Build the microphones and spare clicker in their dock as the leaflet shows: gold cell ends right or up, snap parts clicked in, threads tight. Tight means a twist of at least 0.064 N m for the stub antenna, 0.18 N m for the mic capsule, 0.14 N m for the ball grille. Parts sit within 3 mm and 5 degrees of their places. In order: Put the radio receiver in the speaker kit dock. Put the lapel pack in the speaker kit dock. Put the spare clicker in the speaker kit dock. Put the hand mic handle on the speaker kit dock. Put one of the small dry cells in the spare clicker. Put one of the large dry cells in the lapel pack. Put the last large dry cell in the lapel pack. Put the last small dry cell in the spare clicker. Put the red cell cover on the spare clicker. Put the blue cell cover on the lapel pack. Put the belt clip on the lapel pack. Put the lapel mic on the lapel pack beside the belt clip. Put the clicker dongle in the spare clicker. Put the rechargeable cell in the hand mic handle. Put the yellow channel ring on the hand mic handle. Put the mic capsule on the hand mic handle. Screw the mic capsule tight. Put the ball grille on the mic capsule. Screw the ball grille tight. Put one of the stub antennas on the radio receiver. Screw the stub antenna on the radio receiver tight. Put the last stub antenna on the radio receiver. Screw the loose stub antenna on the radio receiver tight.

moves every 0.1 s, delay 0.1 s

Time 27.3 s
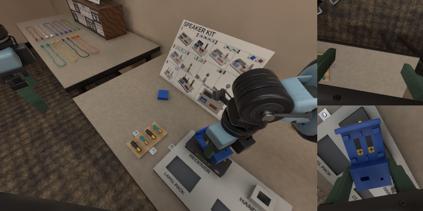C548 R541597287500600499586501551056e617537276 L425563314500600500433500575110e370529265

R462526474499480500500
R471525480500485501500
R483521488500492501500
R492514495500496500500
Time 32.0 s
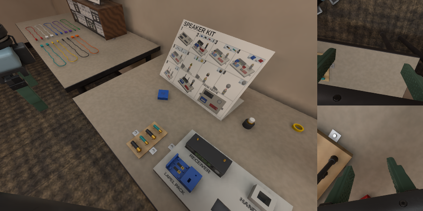C548 R638599276498600500481500598056e650543200 L425563314500600500433500575110e369529264

R565511499500483499500
R565512500500483499500
R563512500500484499500
R556512500500486499500
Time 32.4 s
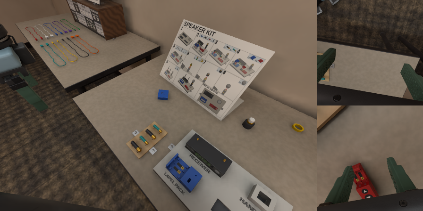C548 R666604276498600500458499591056e650542201 L425563314500600500433500575110e369529264

R547510501500488499500
R534507502500490499500
R521504502500494499500
R509502502500497499500
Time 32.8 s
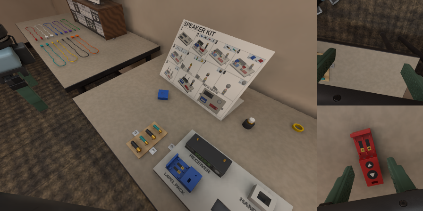C548 R682607276498600500445499584056e650543207 L425562314500600500433500575110e369529264

hold
R500500501
hold
R500501501
R500507501
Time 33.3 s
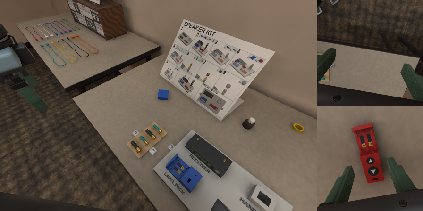C548 R682608276499600500445500583056e650543207 L425563314500600500433500575110e370529264

R500513501
R500517500
R500519500
R500516500
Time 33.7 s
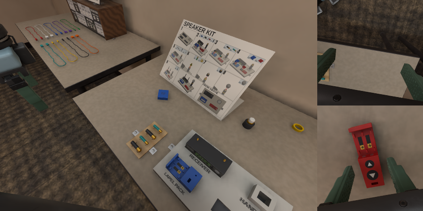C548 R682613276499600500445500583056e650544209 L425563314500600500434500575110e370529264

R500511500
R500505500
hold
hold
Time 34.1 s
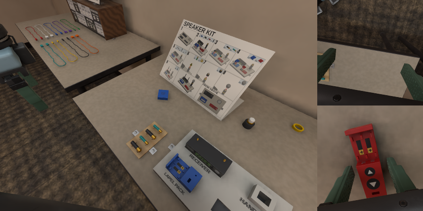C548 R682617276499600500445500583056e650544209 L425562314500600500434500575110e370529264

R500500500501500500460
R500500500501500500460
R500500500500500500460
R500500500500500500463
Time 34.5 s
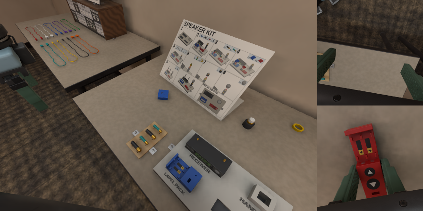C548 R682617276499600501445499583036e650544209 L425562314500600500434500575110e370529265

hold
hold
R500496500
R499491500
R493482502500501500500
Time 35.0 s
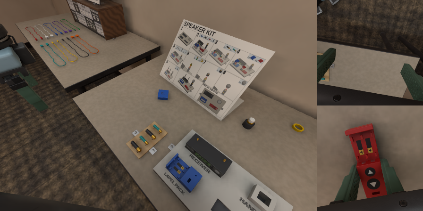C548 R682616276499600501445499583035e650544208 L425563314500600500433500575110e369529264

R485476503499502500500
R472471506500503500500
R459469509500505500500
R449468512500506500500
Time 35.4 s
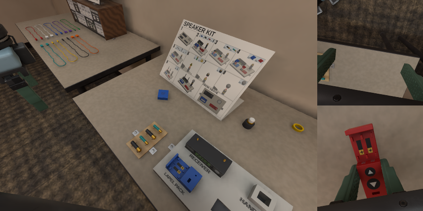C548 R671604278500600501449499586035e650542205 L425562314500600500433500575110e369528265

R443470513499507501500
R440470514499507501500
R438470514500507501500
R438471514500507501500
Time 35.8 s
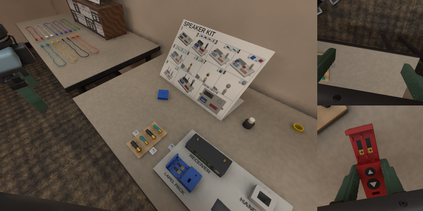C548 R645590283500600500458500591035e650541207 L425563314500600500433500575110e370528264

R438471514500507501500
R438471514500507501500e499493532 Le501500500
R439472514500507501500e497490536
R444473513500507501500e495490539
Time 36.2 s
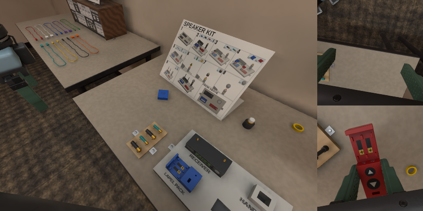C548 R619578289500600500468500595035e649539220 L425563314500600500433500575110e370529265

R452478510499506501500e493491535
R466485508e493492527
R479491505500502500500
R490496502
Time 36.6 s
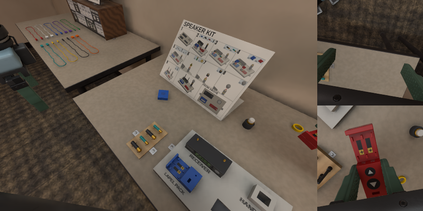C548 R604571292500600499474501596035e647536232 L425563314500600500434500575110e370529264

hold
R499500500
hold
B500500499
B499502493
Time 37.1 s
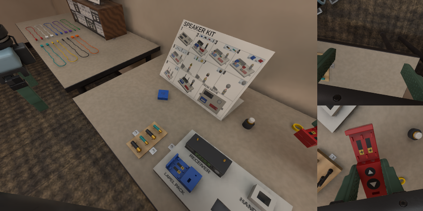C548 R603571292499600499474500597035e647535232 L425563314500600500434500575110e370529264

B496504483
B493507470
R500499499 B491509457
B490512446
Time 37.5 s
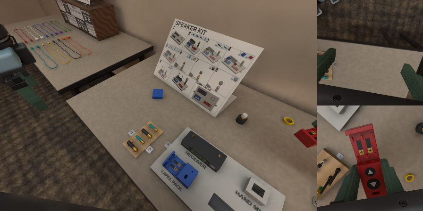C548 R603571292499600499474501597035e647535232 L425563314500600500434500575110e369529265

B488514438
B487516432
B486517428
B485518425
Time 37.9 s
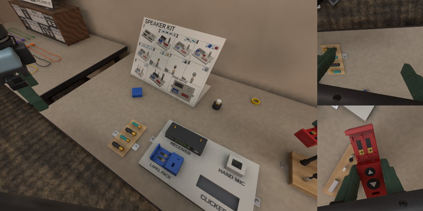C548 R603571292499600500474500597035e647535232 L425563314500600500433500575110e369529265

B485518424
B486517425
B487516429
B488514436
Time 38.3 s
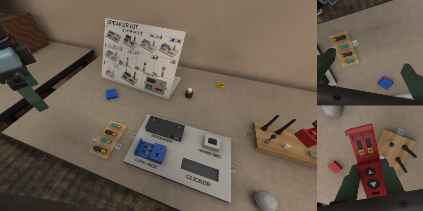C548 R603571292499600500474500597035e647535232 L425563314500600500433500575110e370529265

B489512445
B491510454
B493508465
B495505478
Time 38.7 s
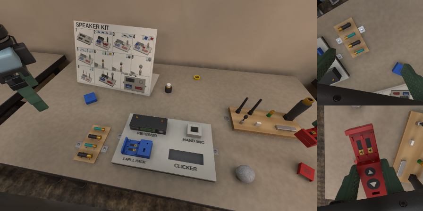C548 R603571292499600500474500597035e647535233 L425563314500600500433500575110e370529265

B498502490
hold
hold
hold
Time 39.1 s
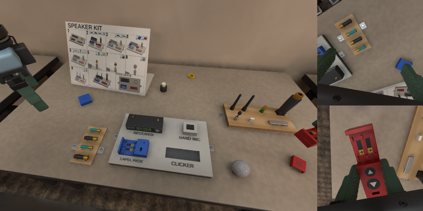C548 R603571292499600499474500597035e647535232 L425563314500600500434500575110e369529264

hold
R494502500500501500500
R486506501500502500500
R475511502500503500500
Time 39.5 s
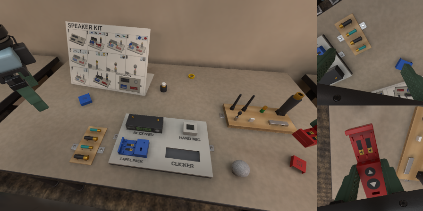C548 R600572292500600499475501597035e646536234 L425563314500600500434500575110e369529265

R464515502500505500500
R453520503500506500500
R446523504500507500500e484500538
R443525503500508501500
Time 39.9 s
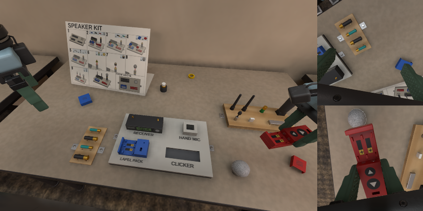C548 R581580293500600499484501599035e641536247 L425563314500600500433500575110e369529265

R443525503500508501500
R443526503500508500500
R443526503501508500500
R443527504501508501500e463510541
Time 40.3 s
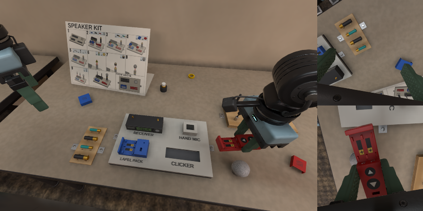C548 R556591294500600499496501600035e628540267 L425563314500600500433500575110e370529265

R444527503500508501500e457510539
R448526503500507500500
R454524503501506501500
R465521502500505501500
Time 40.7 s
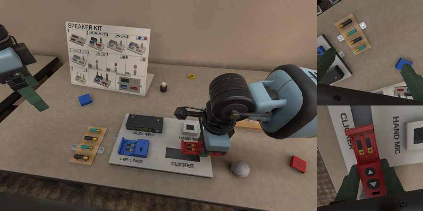C548 R534603294500600499507501600035e609546281 L425563314500600500433500575110e370529265

R476516502500504500500
R487511501
R495508501
R500506500
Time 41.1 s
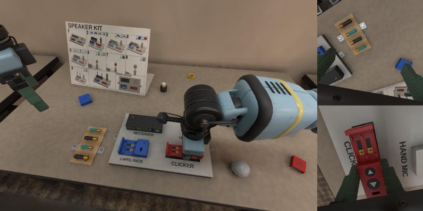C548 R527608295500600498511502599035e603549285 L425563314500600500434500575110e370529265

R501504500
hold
hold
hold
R500502501500501501500
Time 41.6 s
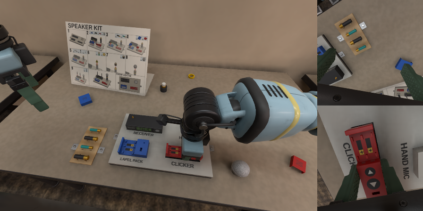C548 R527609295500600498511501599035e603550284 L425563314500600500434500575110e370529265

R500505501
R500506501
R500506500
R500506500
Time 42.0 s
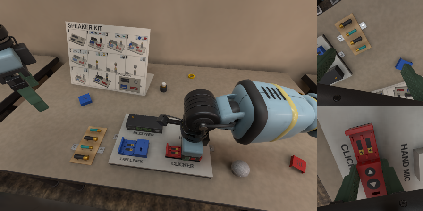C548 R527612295499600498511502599035e603551284 L425563314500600500433500575110e369529265

R500507500
R500507500
R500506500
R500504500
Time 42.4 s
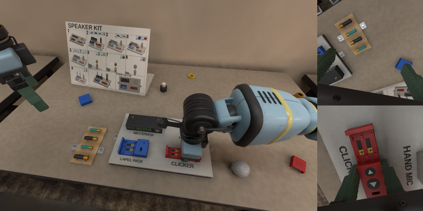C548 R527615295499600498511502599035e603553284 L425563314500600500433500575110e369529265

hold
hold
R500500500
R500500500500500500500
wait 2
R500500500500500500514
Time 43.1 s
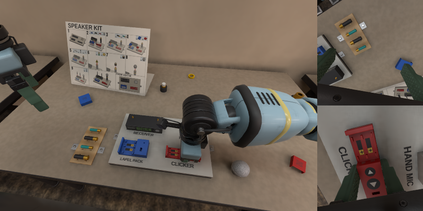C548 R527615295500600499511501599035e603553284 L425563314500600500433500575110e370529265

hold
hold
hold
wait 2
R500495500
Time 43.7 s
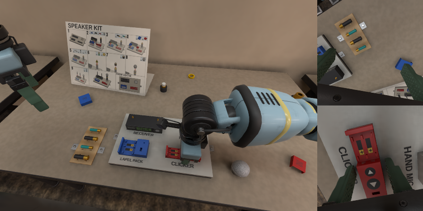C548 R527615295500600499511501599049e603553284 L425563314500600500434500575110e369529265

R502488501500500501500
R508480504
R517475507500500500505
R530473513
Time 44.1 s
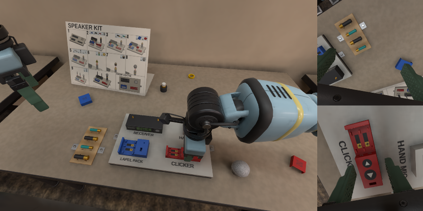C548 R531607297499600499511501599051e606549283 L425563314500600500434500575110e370529265

R543474518
R553477522
R559480525
R561482526
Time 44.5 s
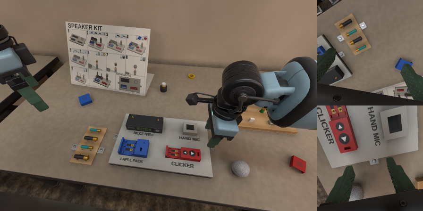C548 R552597306499600499511501599054e621543273 L425563314500600500434500575110e369529265

R562483526e525489475
R561484525e521490477
R561485526e516493481
R562487526e512495485
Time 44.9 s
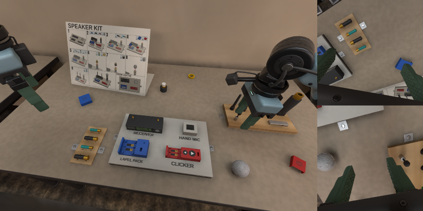C548 R578590318498600499511501599054e631540263 L425563314500600500434500575110e369529265

R562488526
R563488527
R561489526
R562490526
